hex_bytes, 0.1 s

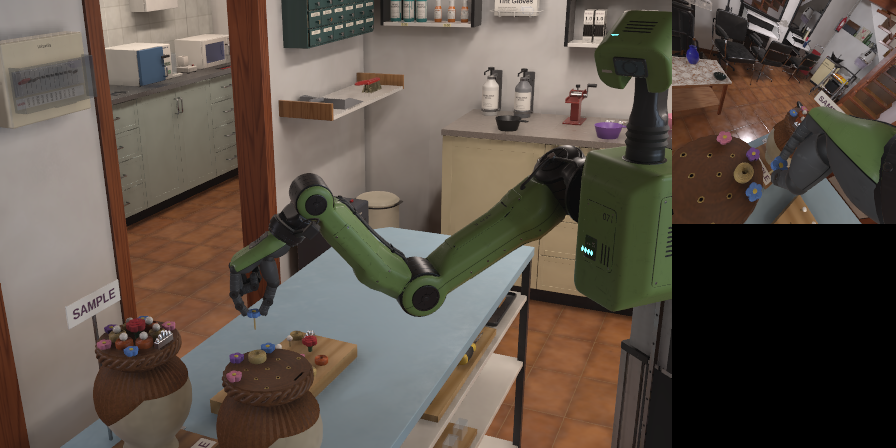R -160 602 1274, -2 100 -6, -100 -2 -6, 8, tips 16 31 124, 15 62 125, 7 45 62, -10 43 56. Base. Camera 1734, -1 33 94, 100 3 0

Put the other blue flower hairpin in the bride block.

9637FD7F18087E26C1FFF800800800800800800800800800800800800800800800
